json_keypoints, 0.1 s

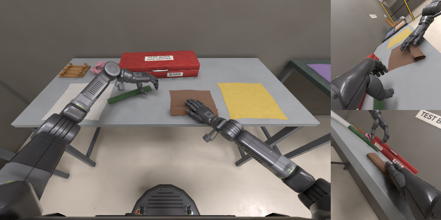R 492 -161 830, 40 25 -88, 75 46 47, 29, tips 56 104 74, 27 143 96, 4 153 102, -18 145 98, -40 123 85. L 608 81 936, 12 -33 -94, -32 88 -35, 50, tips 15 -14 124, 21 -79 125, 4 -80 125, -13 -80 122, -27 -82 109. Base. Head 0 49. Camera 85 -1 1395, 64 0 -77, 0 -100 0
{"right": {"points": [443.4, -190.4, 935.6, 473.5, -172.1, 818.3, 510.3, -149.5, 841.5], "thumb": [55.5, 104.1, 74.1], "index": [26.5, 143.3, 96.3], "middle": [4.1, 152.9, 102.3], "ring": [-17.6, 145.1, 97.6], "little": [-40.2, 122.9, 85.3]}, "left": {"points": [593.7, 120.1, 1048.6, 597.1, 111.9, 923.9, 619.5, 50.1, 948.3], "thumb": [14.9, -14.3, 124.1], "index": [21.1, -79.2, 125.1], "middle": [3.9, -79.7, 125.2], "ring": [-12.6, -79.9, 121.6], "little": [-27.5, -82.2, 109.0]}, "base": [0.0, 0.0, 0.000], "head": [0.000, 0.849]}

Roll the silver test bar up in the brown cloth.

{"right": {"points": [445.2, -190.0, 930.3, 475.2, -171.6, 813.0, 512.3, -148.8, 836.4], "thumb": [55.4, 104.2, 74.1], "index": [26.5, 143.9, 96.9], "middle": [4.0, 153.0, 102.2], "little": [-40.2, 122.8, 85.4]}, "left": {"points": [593.2, 120.1, 1048.9, 596.8, 111.9, 924.2, 619.1, 50.3, 948.5], "thumb": [14.9, -14.7, 124.1], "index": [21.1, -78.8, 125.1], "middle": [3.9, -79.2, 125.1], "ring": [-12.5, -79.5, 121.7], "little": [-27.4, -81.8, 109.2]}, "base": [-0.1, -0.1, 0.000]}
